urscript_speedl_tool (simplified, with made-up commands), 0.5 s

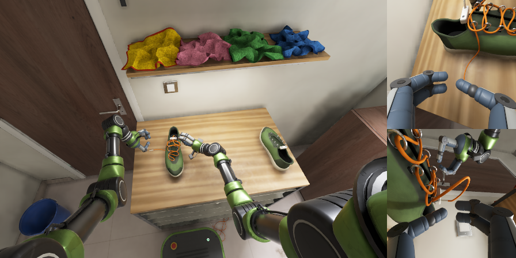R -81 766 514, -89 -15 43, 4 -97 -24, 13, tips 0 -16 130, 12 15 131, -12 14 131. L -258 798 511, 48 76 44, 19 40 -90, 13, tips 0 16 130, 12 -14 131, -12 -14 131. Base. Camera 1787, 0 80 60, 100 0 0

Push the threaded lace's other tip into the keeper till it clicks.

right: speedl(in_tool([-0.002, -0.003, -0.058, 0.29, -0.06, 0.79]), a=5)
right: rq_move(228)
right: set_thumb([0.000, 0.000, 0.000])
right: set_index([0.000, 0.000, 0.000])
right: set_middle([0.000, 0.000, 0.000])
left: speedl(in_tool([-0.022, 0.014, 0.033, -0.60, -0.17, 1.50]), a=5)
left: rq_move(229)
left: set_thumb([0.000, 0.000, 0.000])
left: set_index([0.000, 0.000, 0.000])
left: set_middle([0.000, 0.000, 0.000])
set_base([0.000, 0.000, 0.000])
